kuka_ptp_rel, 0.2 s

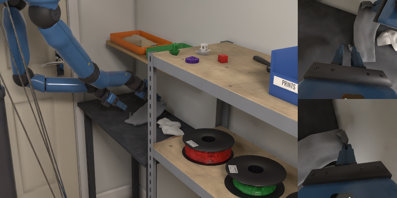R joints -29 32 44 -41 -35 144, 713 42 104, 78 1 -62, 62 0 78, 4. L joints -20 -6 91 -25 -40 -142, 543 110 66, 76 1 -65, 6 -100 6, 26. Torso joints 737. Base. Camera -366 -1725 899, 47 81 -36, 86 -50 0

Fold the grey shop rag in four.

R: PTP_REL {A1 -0.01, A2 -0.03, A3 0.07, A4 0.01, A5 -0.03, A6 -0.02}
R: GRIP(2.1)
L: PTP_REL {A1 0.01, A2 0.44, A3 -0.83, A4 -0.25, A5 0.63, A6 -0.43}
